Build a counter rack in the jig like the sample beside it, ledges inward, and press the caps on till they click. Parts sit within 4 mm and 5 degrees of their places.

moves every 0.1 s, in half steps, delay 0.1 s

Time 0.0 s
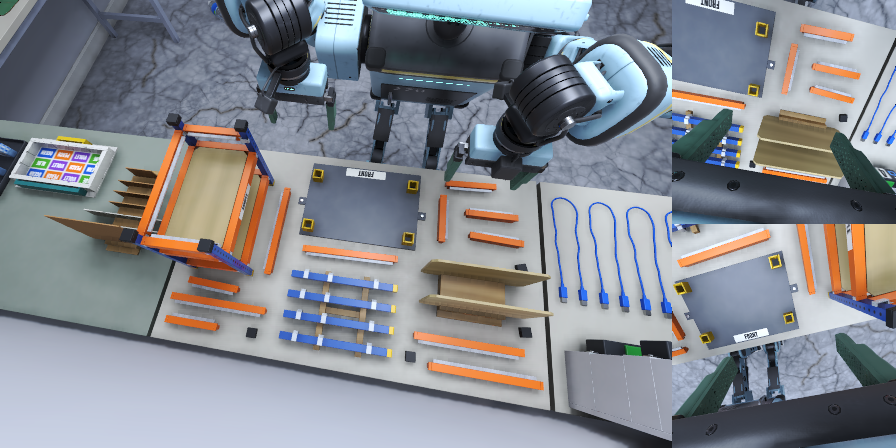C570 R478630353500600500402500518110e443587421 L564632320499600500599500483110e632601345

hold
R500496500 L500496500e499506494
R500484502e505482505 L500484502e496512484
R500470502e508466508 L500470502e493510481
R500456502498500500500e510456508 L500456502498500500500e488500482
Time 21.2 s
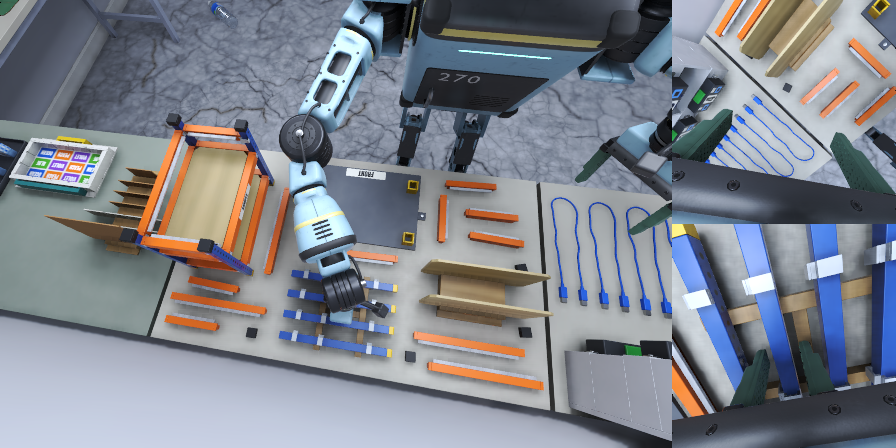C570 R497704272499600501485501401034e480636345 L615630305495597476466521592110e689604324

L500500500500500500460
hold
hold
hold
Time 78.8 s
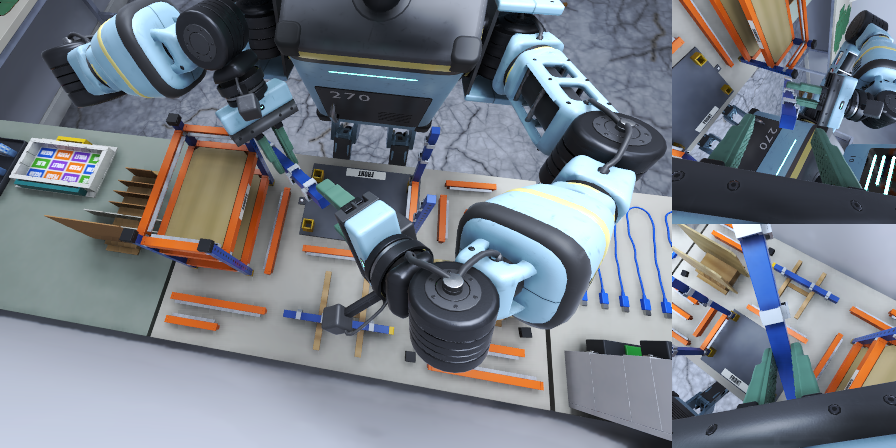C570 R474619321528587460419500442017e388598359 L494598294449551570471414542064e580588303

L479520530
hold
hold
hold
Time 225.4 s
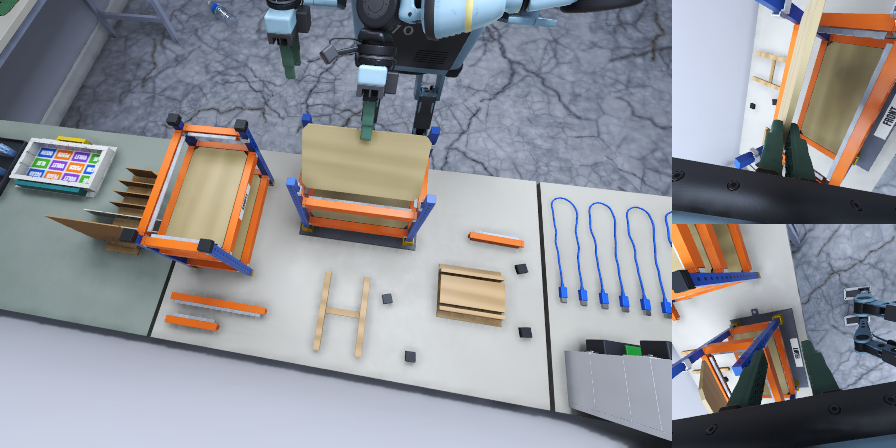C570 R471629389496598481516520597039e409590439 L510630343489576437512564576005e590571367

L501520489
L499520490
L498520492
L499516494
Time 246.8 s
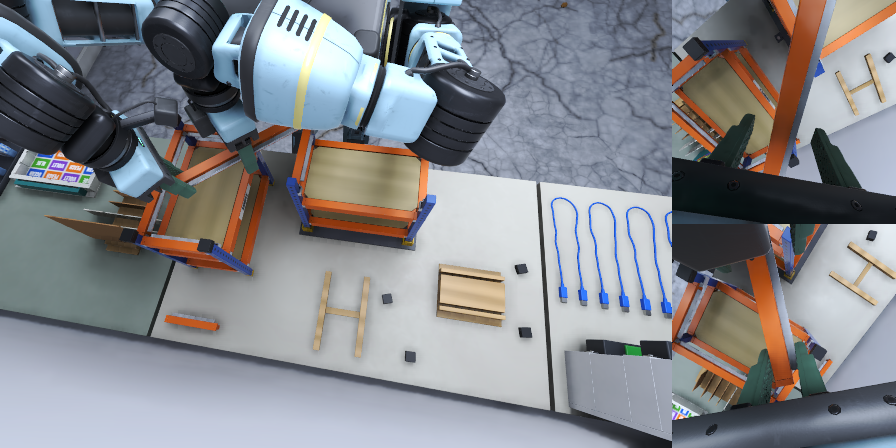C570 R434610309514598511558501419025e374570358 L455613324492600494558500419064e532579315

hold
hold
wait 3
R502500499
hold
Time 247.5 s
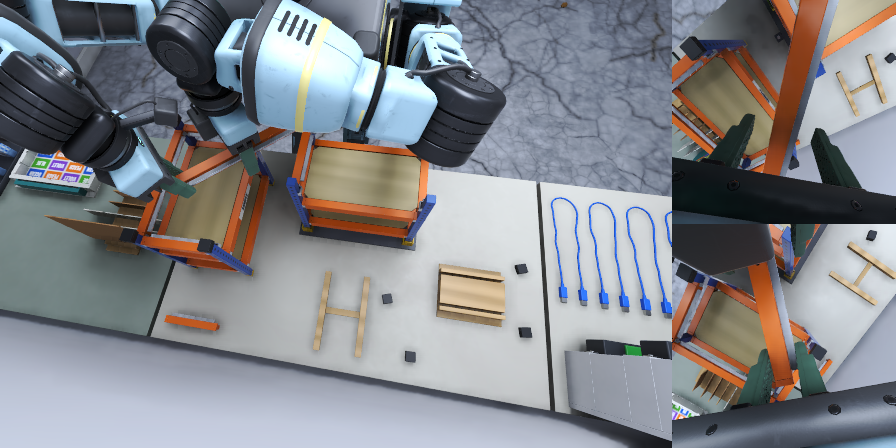C570 R434611309514598511558501419025e374570358 L455613324492600494558500419064e533579315

hold
hold
L498498499501500502460
L497496497501498502460
L498496499500498500460
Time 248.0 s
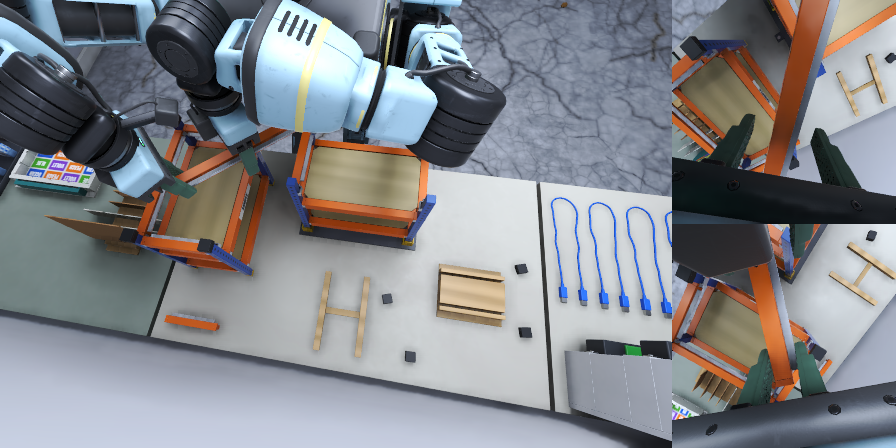C570 R434611309514598511558501419025e374570358 L455613324492599495558501419057e533579315

L500498500500500500460
L500500500500500500472
hold
hold
R500500500500500500513
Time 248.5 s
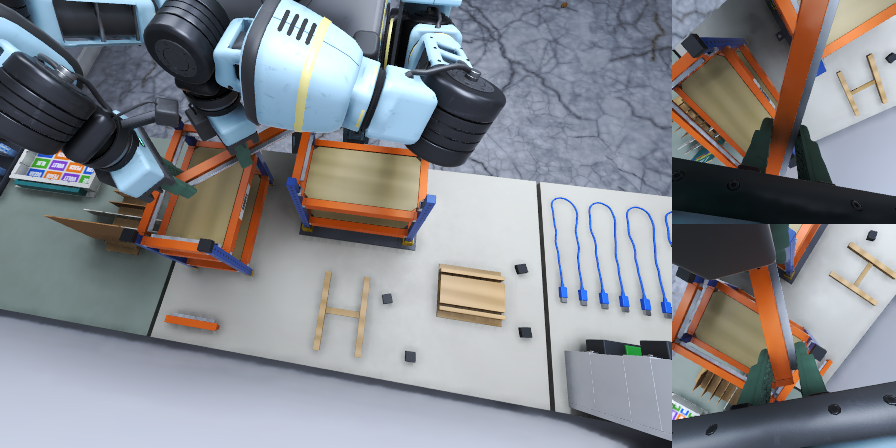C570 R434611309514598512558501419025e374570358 L455613323491599495559501419025e533579315

hold
hold
hold
R498482499
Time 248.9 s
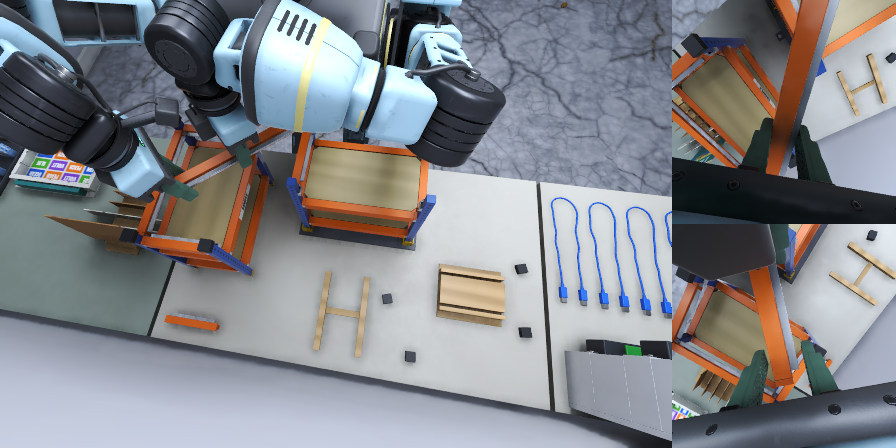C570 R434611309514598512558501419038e374570358 L455613324491599495559501419025e533579315

R492452494
R475446484495486497500 L508500500502488501500
R448472466488460495500 L522506496504468501500
R428508453481440492500 L533512493504448501500
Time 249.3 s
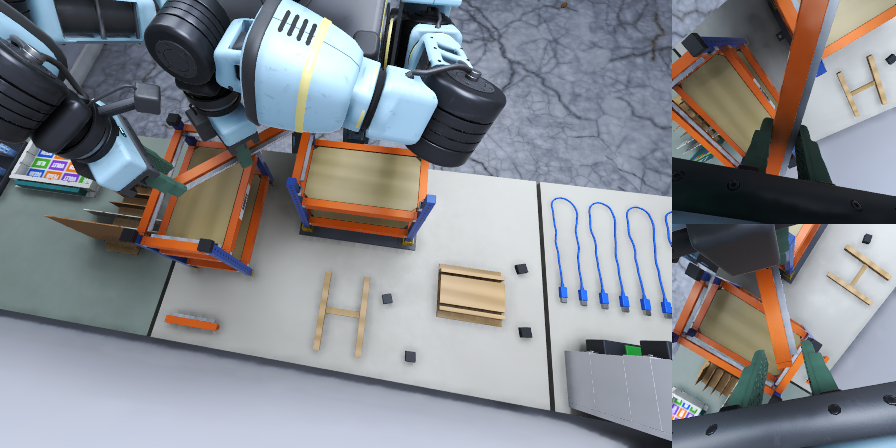C570 R432603308514598511561500421038e375569358 L456613324491599495562501421025e533579315

R422538448477432491500 L543514491506434500500
R425554451476428494500e455546503 L549516491506426500500e553490505
R430560454474426496500 L552516493506424500500e556488508
R433566456475426498500 L552514493506422500500e554488511
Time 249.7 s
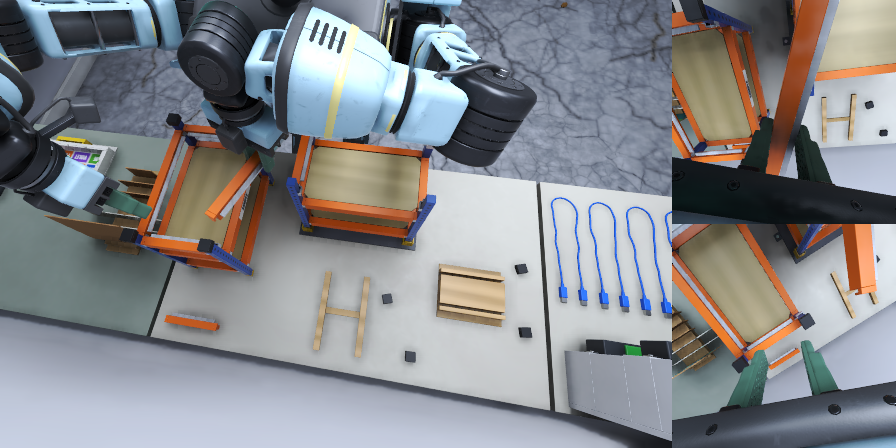C570 R416609297517599504590486460038e367577358 L464616322493600496590505457025e543578315

R435570457475428498500 L551516491506422500500
R438574458473428501500 L551516491506422500500
R443578463474428503500 L549516491506424500500
R448582466474426503500 L552516493506422498500e550494516
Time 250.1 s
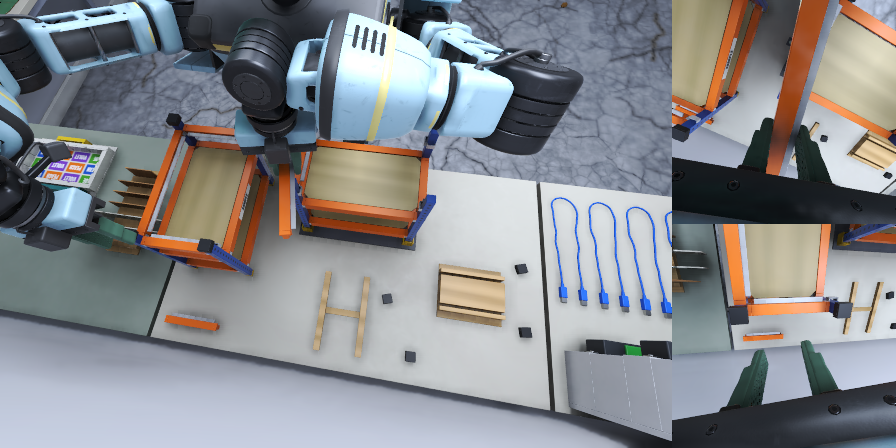C570 R401624288519598495597482516038e359589359 L475620320494600497599506515025e554577317

R450584467472428505500 L552516493504422499500e549490520
R450588467471428508500 L549514491504424499500e548494518
R452588467471428508500 L549514491504424499500e546496519
R454592466471430509500 L551516491504422499500e547498521
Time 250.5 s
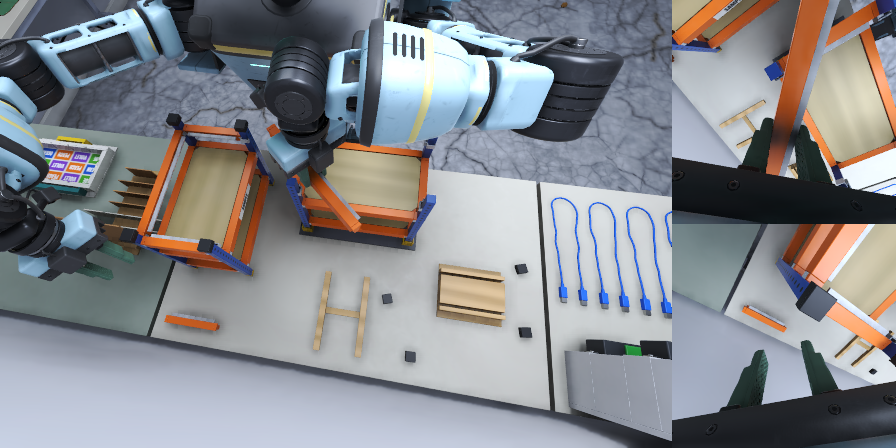C570 R390643281520597486575494566038e353601360 L487623318496600498574504567025e565576320

R456596466472432511500 L551518491504422499500e545500521
R464602466474436511500 L547528492503426497500e542504518
R478612464478448510500 L544552493501432498500e538514513
R497620464486466508500 L533568493501448498500e530524503
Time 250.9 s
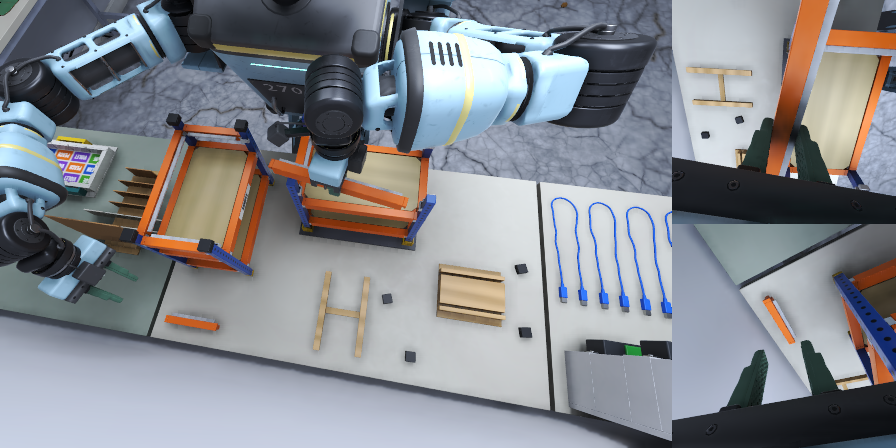C570 R381663274523595478532513594038e351612361 L497628316498600499526501597025e575576325

R513618463491482504500 L517570495500472500500e515526494
R521604468497492503500 L506554498500490500500
R519586478 L502528501
R515554486498500501500
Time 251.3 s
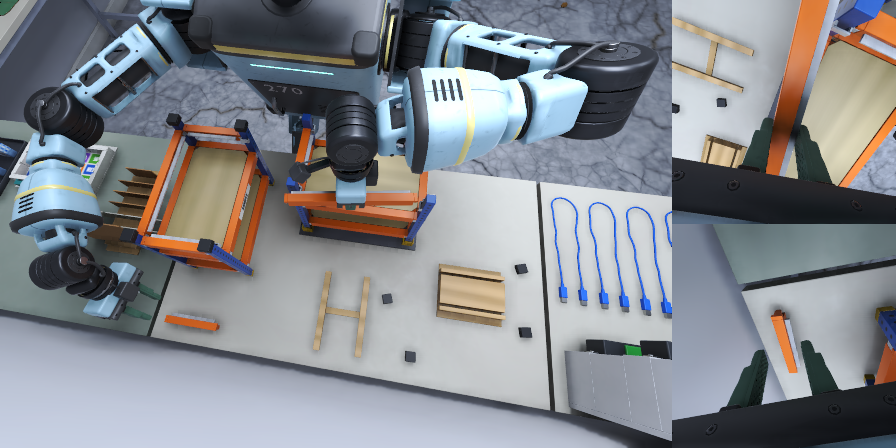C570 R382689266524594476515521597038e357624355 L502642315499600500501500600025e579581324

R507522494
hold
hold
hold
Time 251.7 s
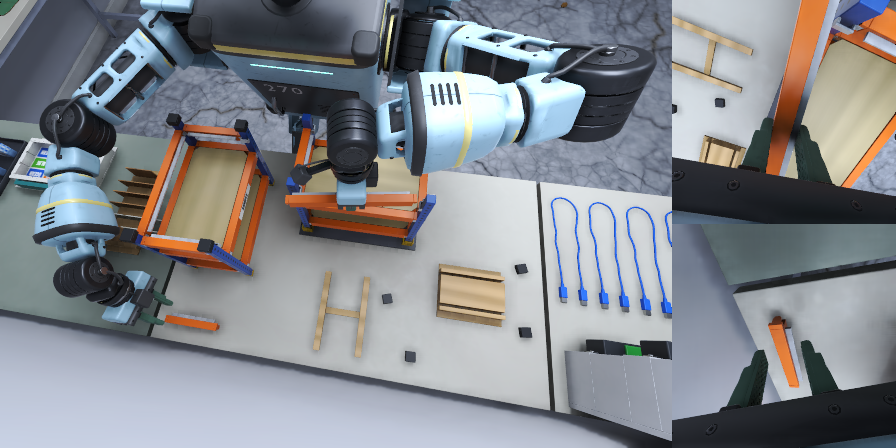C570 R384696265523594475515522597038e360628353 L502643315499600500501500600025e579581324

hold
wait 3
R505522495500500500495 L512498497
R509544487 L524500496500502500500
R513554486 L525500500500504500500
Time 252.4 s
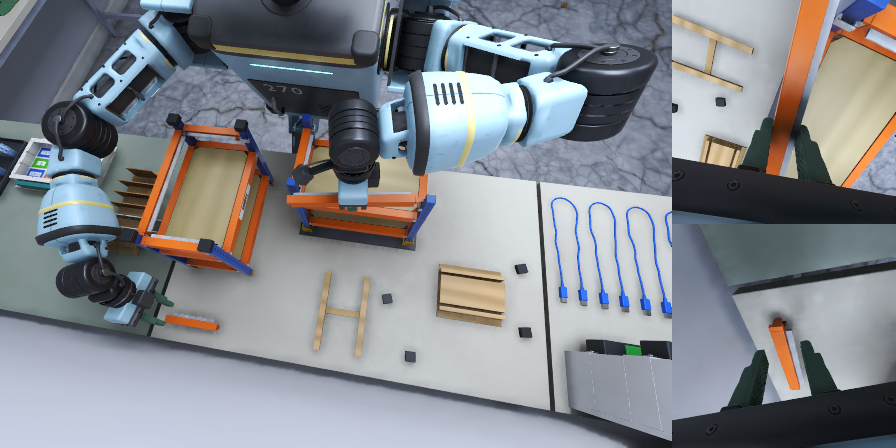C570 R385699264523594476515521597033e361629352 L504643315499600500501500600025e580582324

R511546487 L516500506500508500500
R506528492 L507498513499512498500
R501510498 L504500515499514498500
R500500500500502500500 L504498514500512500500
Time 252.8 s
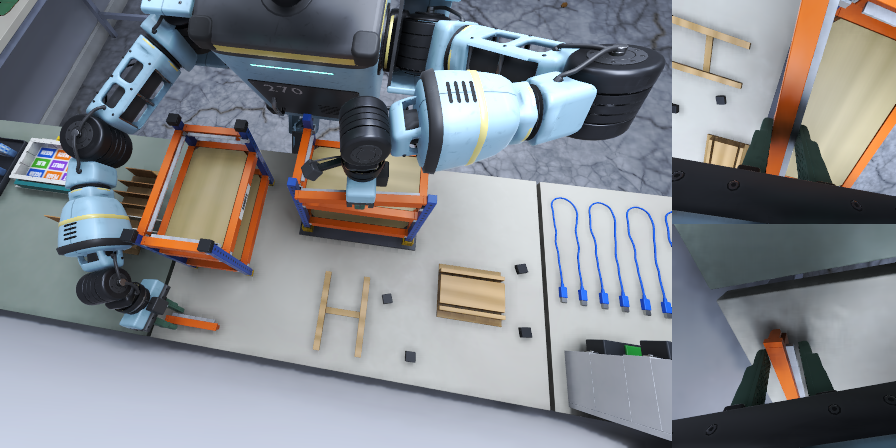C570 R387706262524594476514522597033e366634349 L507643317499600499508501600025e583583326

L503500512500510500500
L502500508500506500500
L500500506500504500500
L497500505
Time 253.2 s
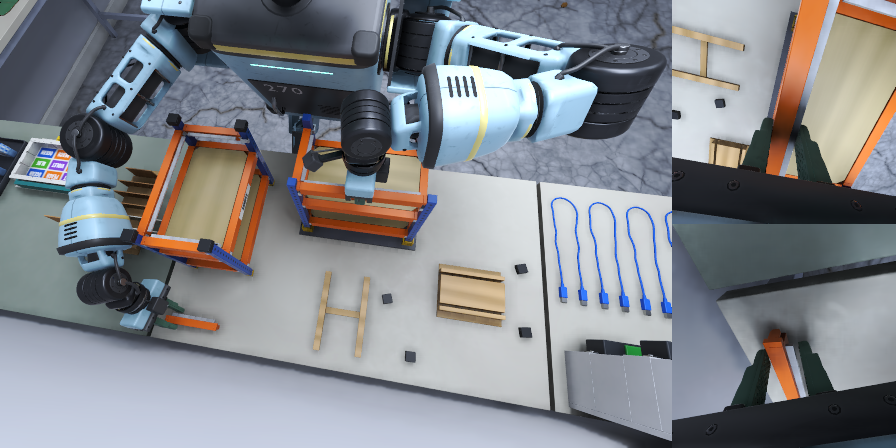C570 R387707262523594475515521596033e366634349 L507643319499600499514501599025e584583326

L497502503500502500500
L496506501
L498512501
L500518500
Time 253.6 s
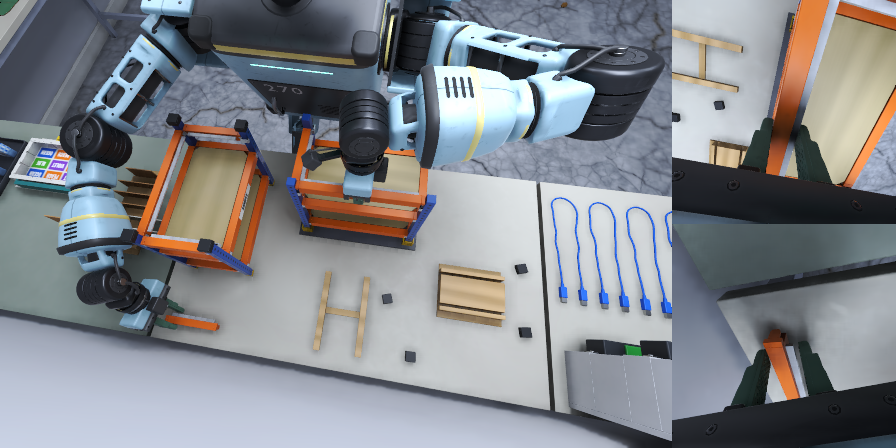C570 R387707262523594475515521596033e366634349 L507644319499600499516501599025e584583326

L499520498e499502498
L499518498
L500514500
hold
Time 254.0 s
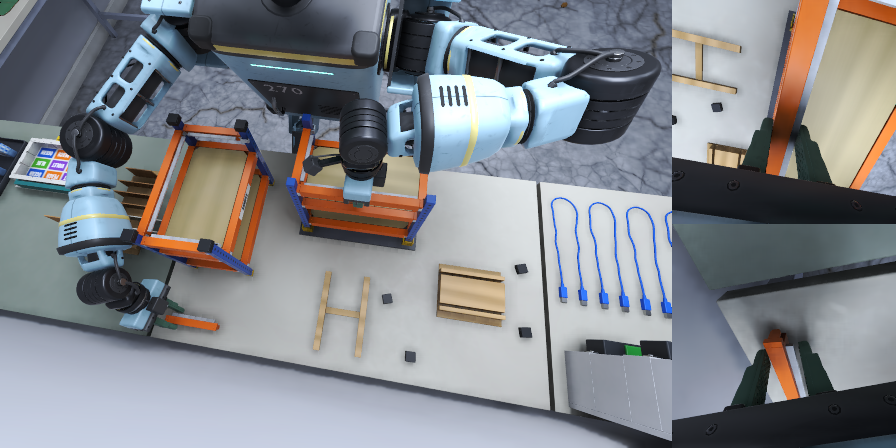C570 R387707262523594475515521596033e366634349 L507648319499600499516501599025e583584325

L502502499
hold
L500502500
R500500500500500500467 L500502500500500500514
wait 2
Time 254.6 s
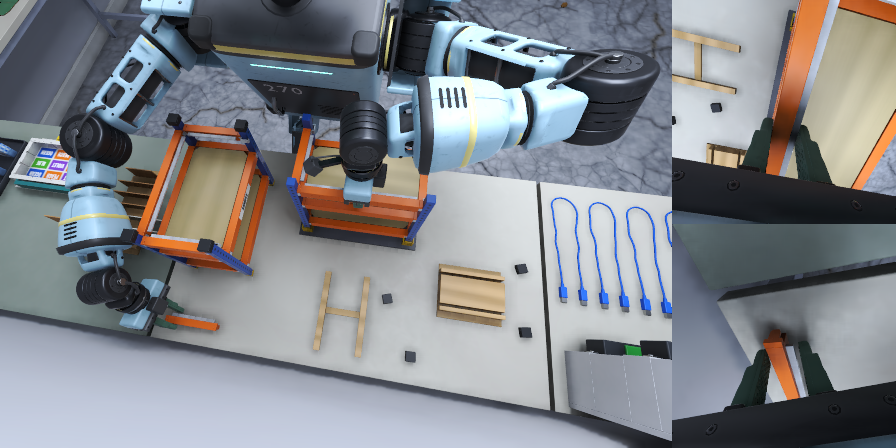C570 R387707262523594475515521596028e366634349 L507648319499600499516501599031e583585325

hold
R498494501 L499496498
R493468506 L501474496
R488436511e472458513 L507452488
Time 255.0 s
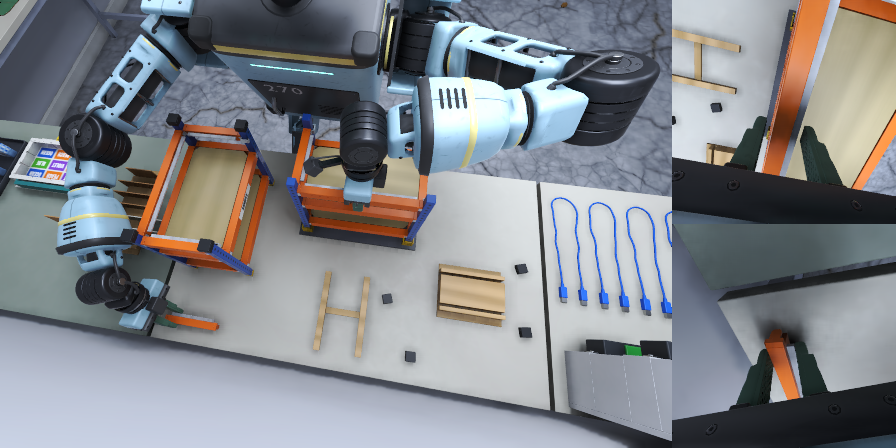C570 R386706262523594476515521597026e366634349 L507648319499600499516501599039e583585325

R488404511 L522450457494500502500
R494386508 L536462424488500501500
R499380502 L548468407486500502500
R502378499 L549466401484500502500e528506520
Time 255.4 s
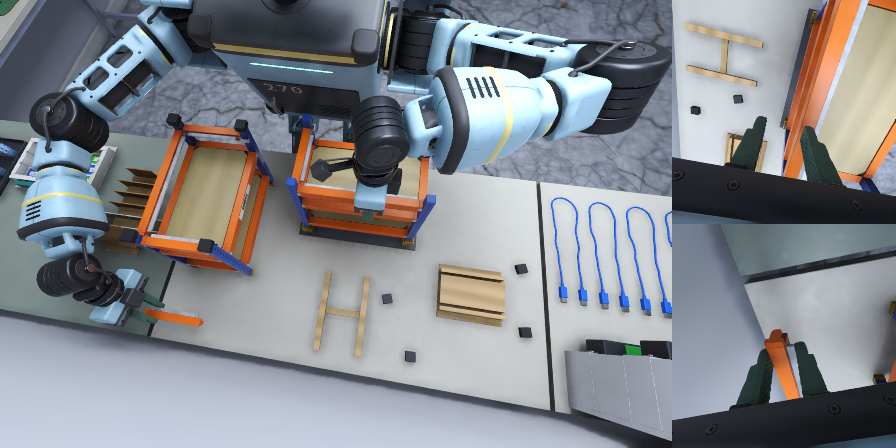C570 R384684264523594475515522596026e360624353 L512638308498600494516506599039e587584328

R502396499 L549466401484500502500
R500424500 L546466407484500502500
R500460500 L538472422486500502500
R500486500 L527480443490500501500
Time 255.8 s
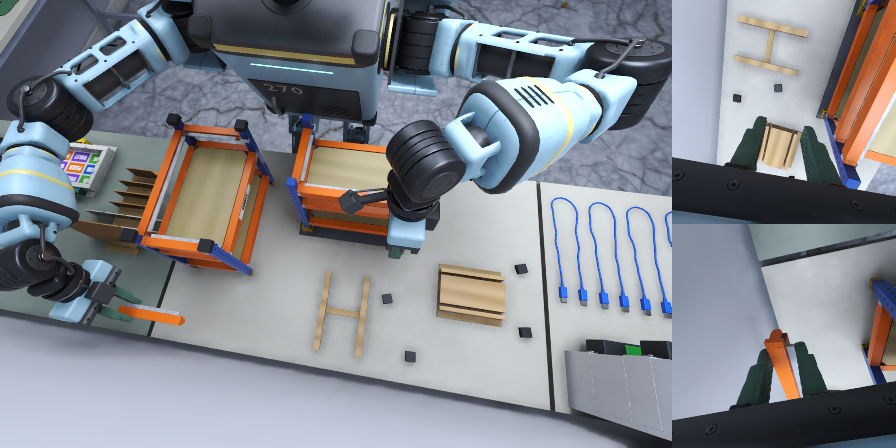C570 R384664264523594475516522596026e358614353 L523631287496598483515517597039e592586331

L515490469
R499500498
hold
hold
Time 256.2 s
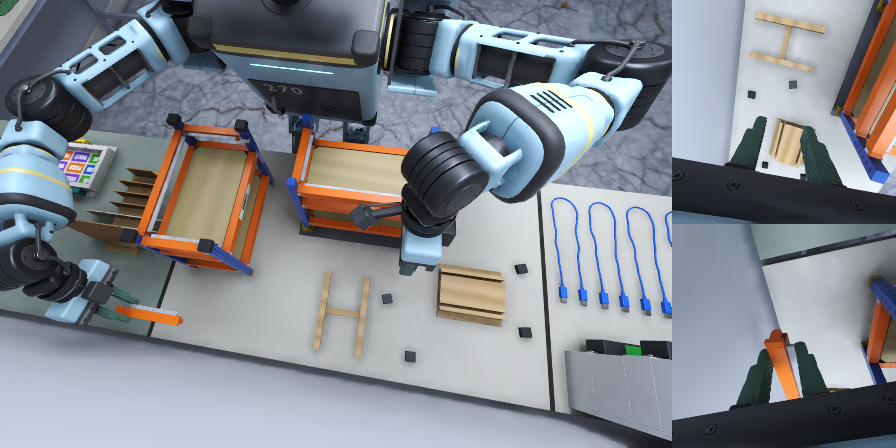C570 R384664264523594475515521596026e358613353 L525629281496598480515520597039e593587331

R500500500
hold
B500502500
B500506500
B500512500
B500518500
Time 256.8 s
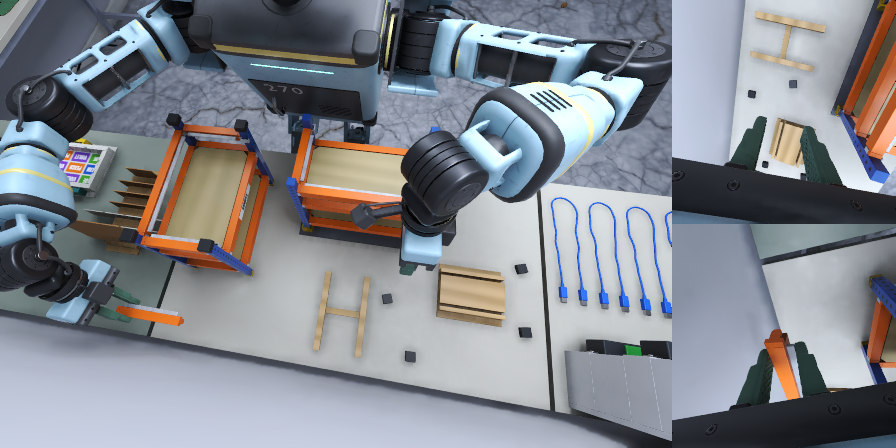C570 R385664263523594475516521596026e360613353 L526629281496598480515521597039e594587331

B500524500
B500529500
B501532500
B501533500
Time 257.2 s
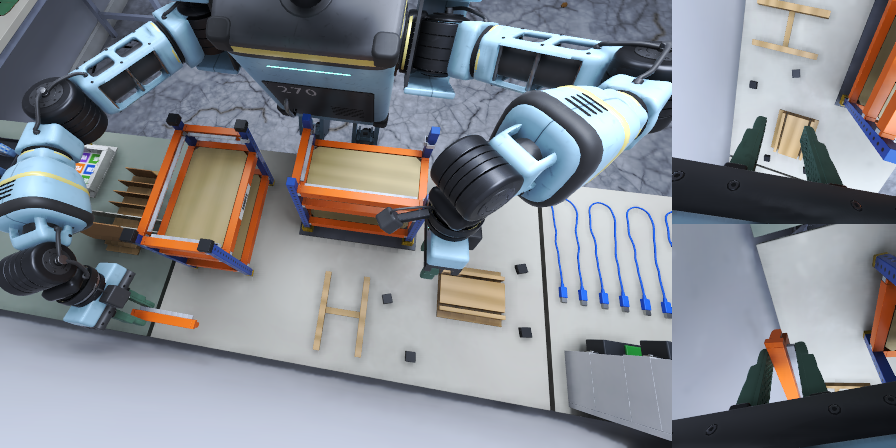C570 R395664262523594475516521596026e369613351 L536629279496598480515521597039e603587329

B501535499
B500535499
B500534500
B500531500
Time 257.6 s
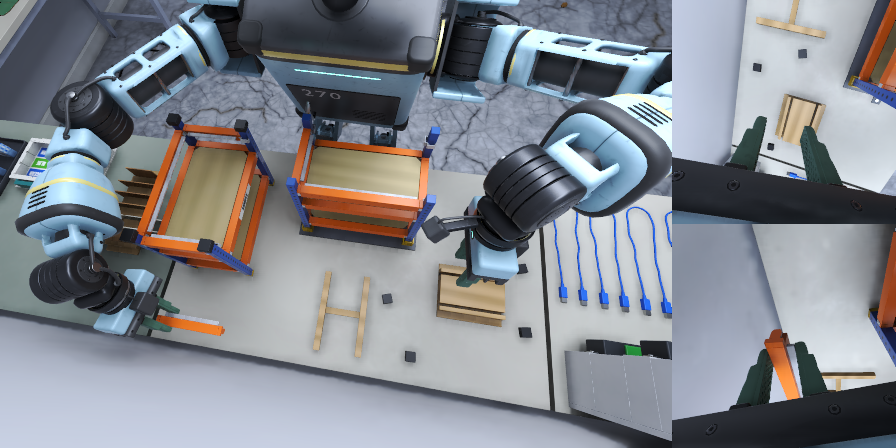C570 R409664258523594475516521596026e384613348 L550629276496598480515521597039e618587326

B501527500
B501522500
B500517500
B500511500
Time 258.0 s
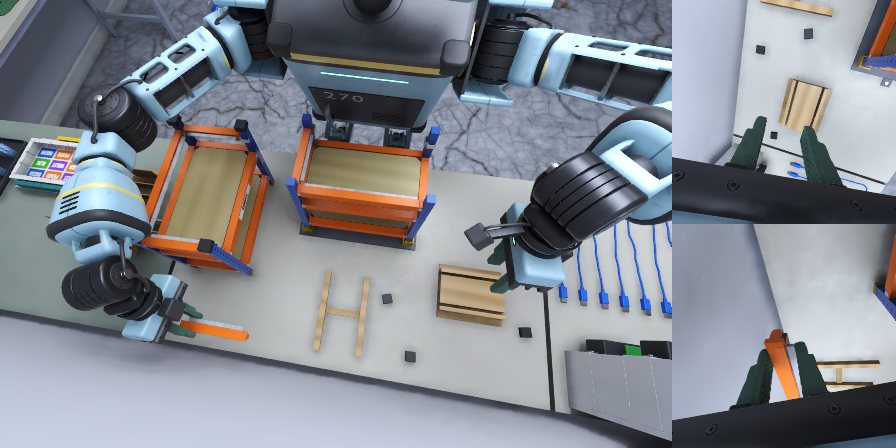C570 R421664256523594475516521596026e395613345 L562629274496598480515521597039e630587324

hold
hold
hold
R527488518501492502500 L488526487501482504497 B500500500
